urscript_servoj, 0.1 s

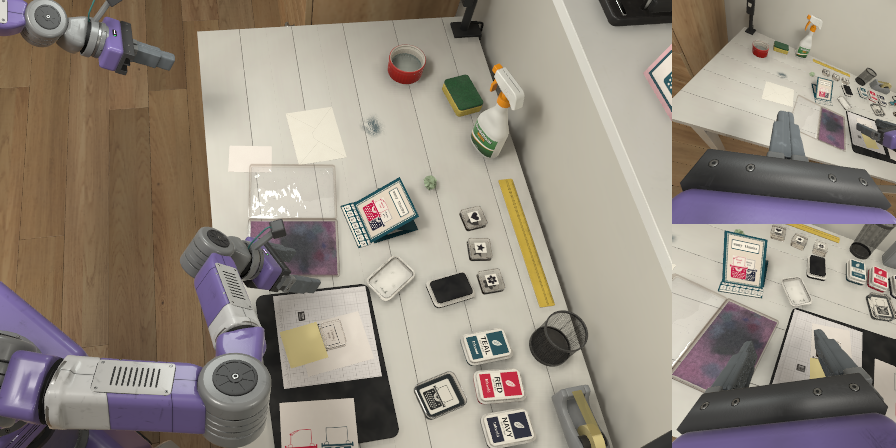R joints 61 73 56 118 30 -79 86, 513 -330 106, 58 -44 -68, -35 -89 28, 81. L joints 37 53 45 94 -4 8 125, 638 94 271, 61 -61 -51, -63 -76 15, 0. Torso joints 271. Camera 60 -633 1297, 42 23 -88, 59 -80 8
servoj([1.0674, 1.2660, 0.9775, 2.0592, 0.5200, -1.3803, 1.5057]) # right
rq_move(35) # right
servoj([0.6392, 0.9249, 0.7873, 1.6395, -0.0664, 0.1458, 2.1740]) # left
rq_move(255) # left
set_torso([0.271])

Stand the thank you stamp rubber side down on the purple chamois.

servoj([1.2083, 1.2638, 1.0034, 2.0738, 0.4881, -1.3000, 1.5929]) # right
servoj([0.6391, 0.9256, 0.7868, 1.6401, -0.0667, 0.1441, 2.1736]) # left
